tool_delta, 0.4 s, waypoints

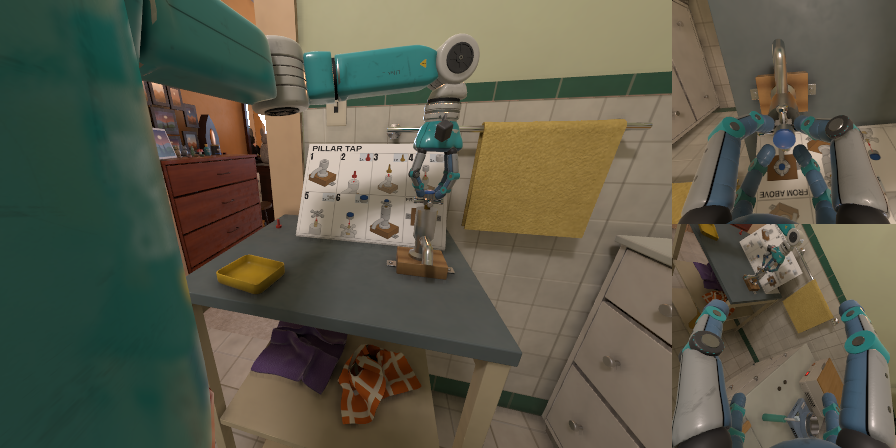R 452 -210 -201, -13 40 90, 97 -11 19, 126, tips 0 -73 123, 72 0 123, 0 72 123, -72 0 123. L 189 87 447, -2 100 0, -90 -2 -44, 31, tips 0 23 123, 22 0 123, 0 -22 123, -22 0 123. Head 55 19. Camera 263, 0 33 94, 100 0 0

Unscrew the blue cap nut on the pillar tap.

R500500500 L500500499500500499488t500492500i494500500m500506500r507500500
